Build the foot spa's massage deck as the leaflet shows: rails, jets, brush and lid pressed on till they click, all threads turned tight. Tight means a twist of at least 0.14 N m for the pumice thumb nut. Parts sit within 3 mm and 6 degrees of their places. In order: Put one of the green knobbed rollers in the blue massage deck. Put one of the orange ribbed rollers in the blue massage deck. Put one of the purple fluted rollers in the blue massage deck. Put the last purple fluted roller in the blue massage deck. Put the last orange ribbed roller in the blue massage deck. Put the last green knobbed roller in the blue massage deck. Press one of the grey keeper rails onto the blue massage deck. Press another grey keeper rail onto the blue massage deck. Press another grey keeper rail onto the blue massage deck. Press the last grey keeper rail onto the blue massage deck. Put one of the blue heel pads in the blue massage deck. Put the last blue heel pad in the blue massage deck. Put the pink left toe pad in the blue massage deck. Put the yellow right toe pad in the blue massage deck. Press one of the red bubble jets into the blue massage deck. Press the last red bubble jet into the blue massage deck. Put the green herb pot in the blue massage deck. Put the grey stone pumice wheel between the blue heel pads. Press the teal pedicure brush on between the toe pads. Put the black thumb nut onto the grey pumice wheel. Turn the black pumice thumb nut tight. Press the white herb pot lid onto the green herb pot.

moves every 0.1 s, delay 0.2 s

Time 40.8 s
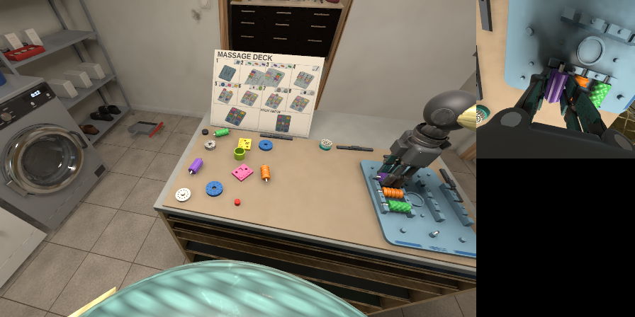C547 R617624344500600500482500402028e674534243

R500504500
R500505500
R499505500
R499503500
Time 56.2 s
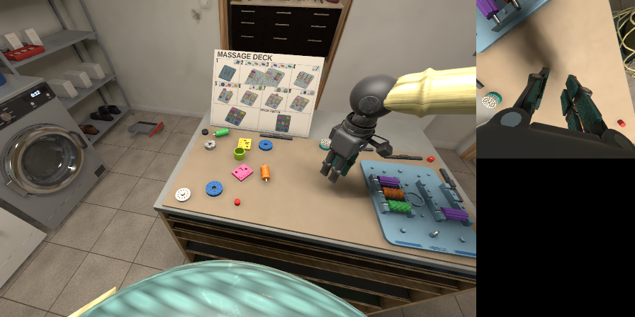C547 R568615344501600499414500449033e652512271

R444503519500519501500e453486540
R446503519500518501500e453489537
R452504517501514501500e458494531
R459505515501508501500e466498526
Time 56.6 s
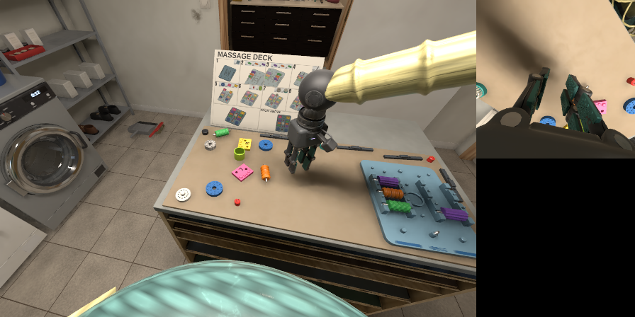C547 R544616352501600499403501477033e631504291

R470507511
R479509509500501501500
R488510504
R496508502
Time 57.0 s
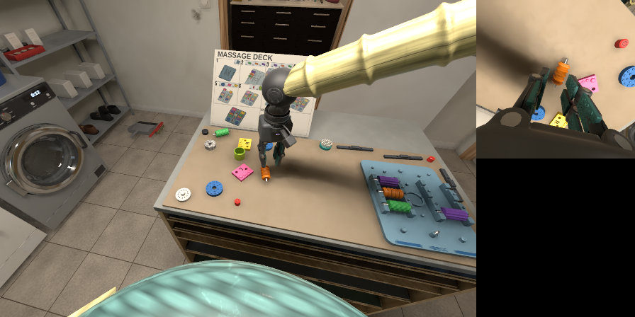C547 R526618359501600499400501491033e614502303

R501504500501500501500
R501501500
R500500500
hold
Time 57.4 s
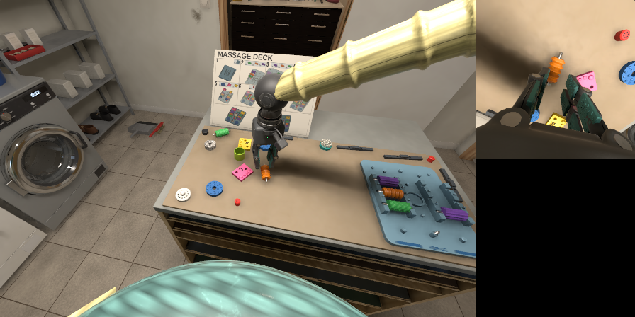C547 R523622360500600499400500491033e612504306

hold
hold
R502502497500503500512
R503506494500506500500
R503511492500507500500e500500500
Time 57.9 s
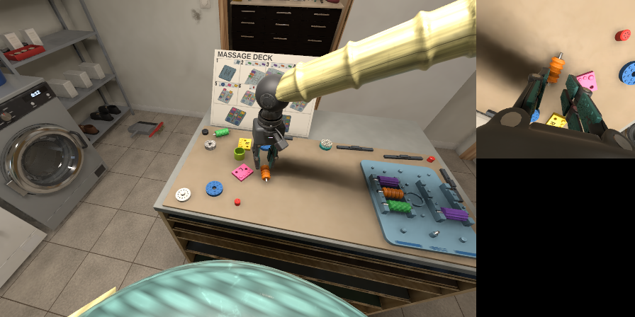C547 R523622360499600500400499491033e612504306

R503515491500507500500e499501502
R502516494500505500500e499502503
R501513497
R500510499
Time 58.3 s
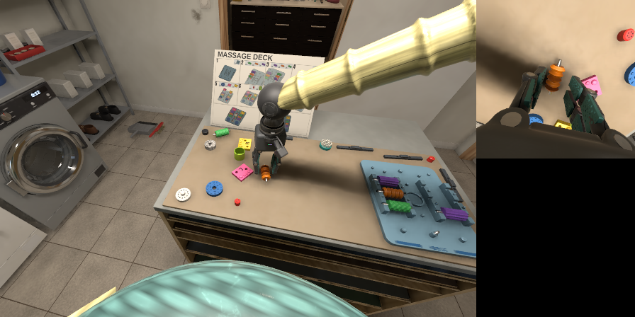C547 R524626357499600500400499501045e611503306

R499506500
hold
hold
hold
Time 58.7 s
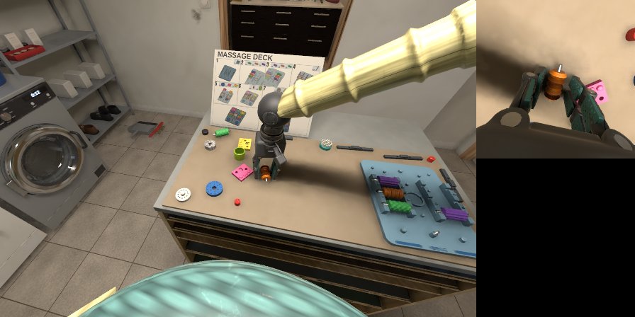C547 R525631356500600500400500503045e610504308

hold
R500500500
hold
hold
R500500500500500500474
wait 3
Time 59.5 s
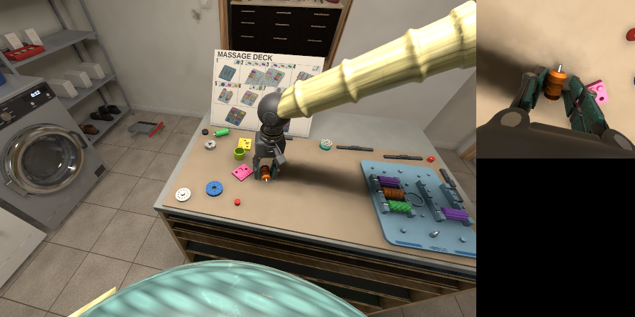C547 R525631356500600500400500502029e610505308

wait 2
R500497500
R500492499
R501483499
R503473499e509492487
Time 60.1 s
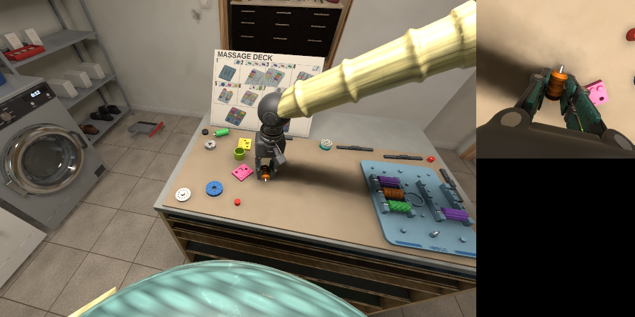C547 R525631356500600500400500502028e610504308

R515470497500498500500e520493480
R534475492500496500500e534496471
R549482489500491500500e545502465
R555491487499484500500e549511464
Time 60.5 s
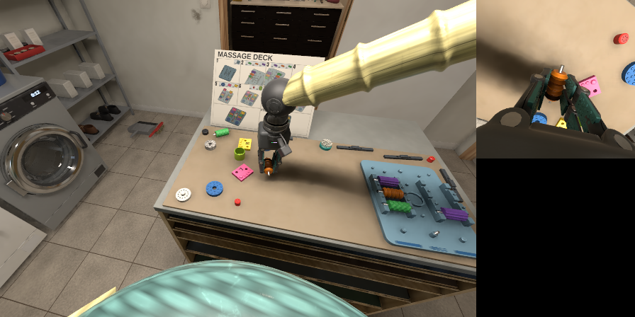C547 R530619355499600500400499500028e620501297

R557498487499480499500e550517464
R558500487500479499500e549519462
R558500487500478499500e546520460
R558500486500478499500e543522458
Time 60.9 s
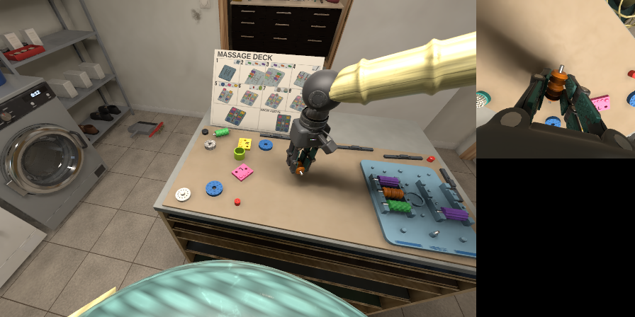C547 R553616349499600500403499476028e642507281

R559501486500478498500e540524456
R559500487500478498500e537524455
R558500487499478499500e533525455
R557500487499478499500e530526454
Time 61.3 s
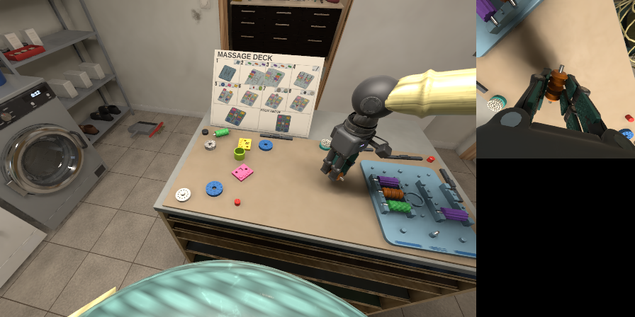C547 R576616344499600500414499449028e657515266

R558500487500478499500e526527454
R558499486500478498500e523527454
R558500486500478498500e520527455
R558501487499478499500e517527457
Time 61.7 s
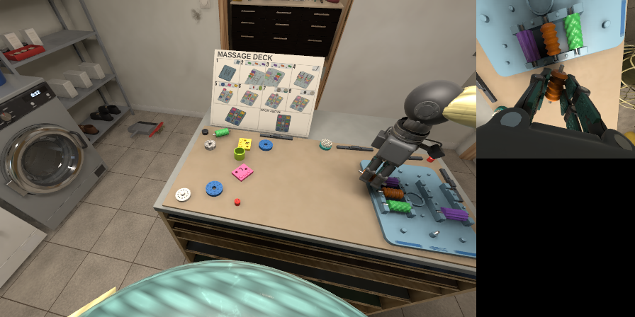C547 R604616337499600500439499421028e673530240

R557500487499478499500e513526461
R555500488500480498500e511526463
R550501489500484498500
R544503490499490499500
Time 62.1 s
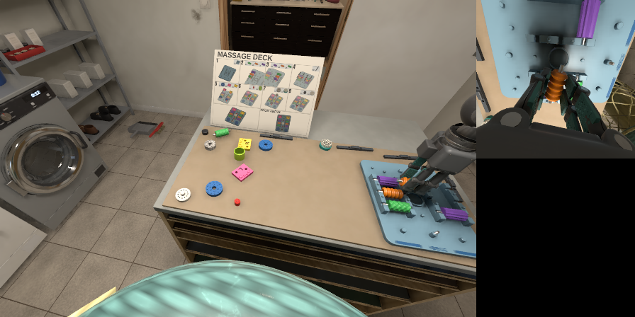C547 R626616332499600500465499406028e678539225

R535506492499495499500
R524510495500498499500
R514511497
R505509499
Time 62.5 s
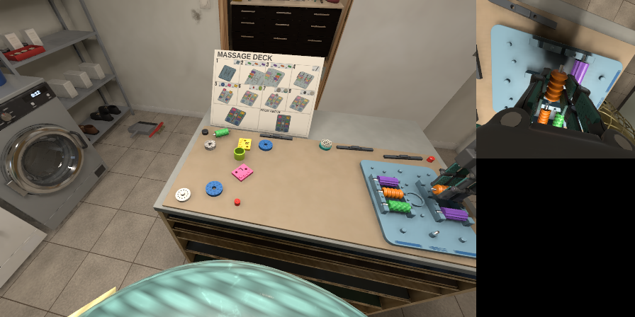C547 R645617327499600500481499402028e681548213

R500506500
R499502501
hold
hold
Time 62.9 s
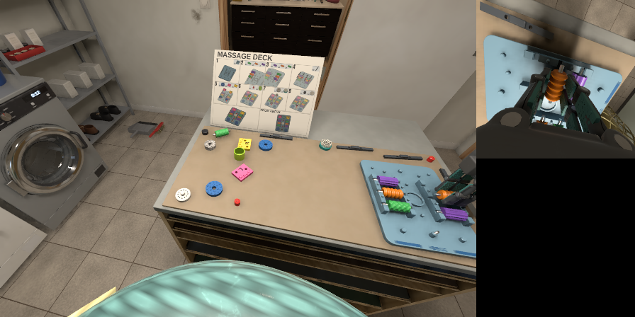C547 R649622326500600500481500402028e682550212

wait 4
R499501500
R500503500500499500500
R500504500
R500504500
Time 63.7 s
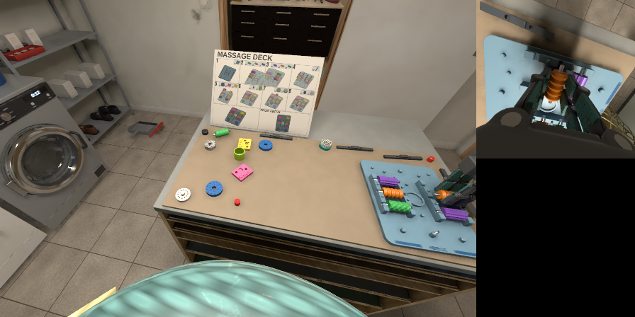C547 R649622327500600500481500402028e682550212

R499505500
R499505500
R499505500
R500504500
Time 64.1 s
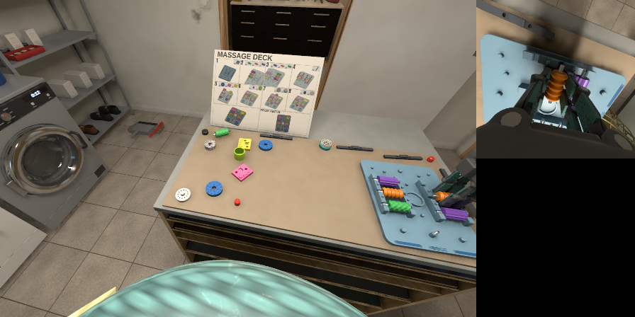C547 R649624327500600500482500402028e682551212

R500504500
R499504500e501505501
R499504500
hold
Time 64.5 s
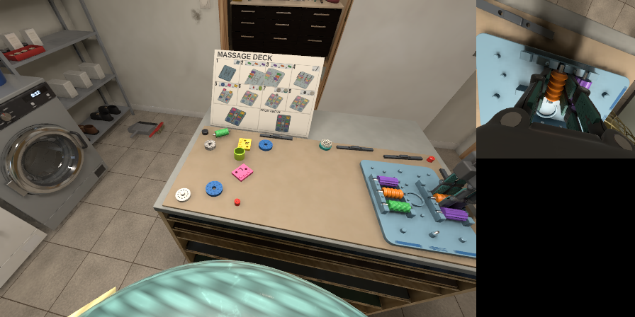C547 R649627327500600500482500402028e682552213

hold
R499500500500500499510
R499500500500500499504
hold
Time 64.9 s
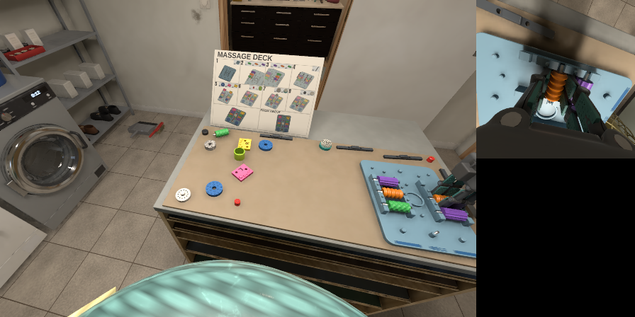C547 R649627327500600500482500402028e682553212

hold
R500499500
R500494500
R499488500
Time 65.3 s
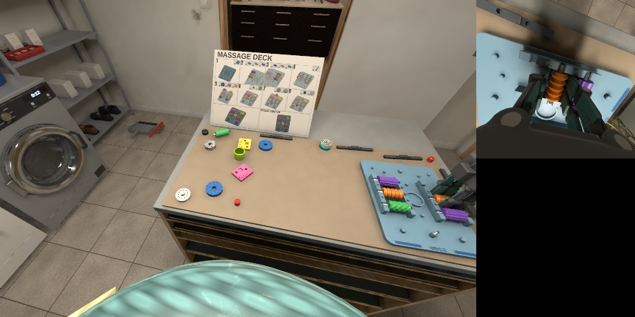C547 R649627327501600500482500402032e682552213

R496477501
R491469504
R475471512500499500500
R459478520499498500500e492472534
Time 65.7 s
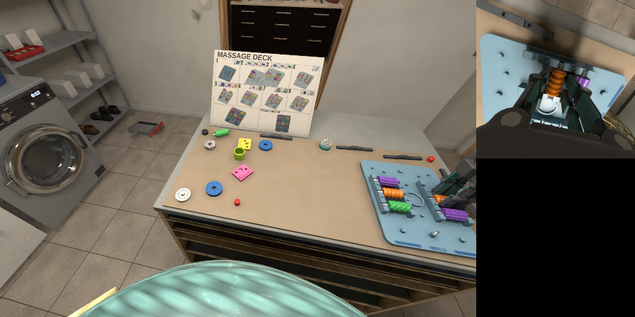C547 R649622327500600500482500402032e682551212

R449488526499497500500e490472544
R445496527500496501500e488474546
R445501525500495501500e486475548
R444502526500494500500e484477550
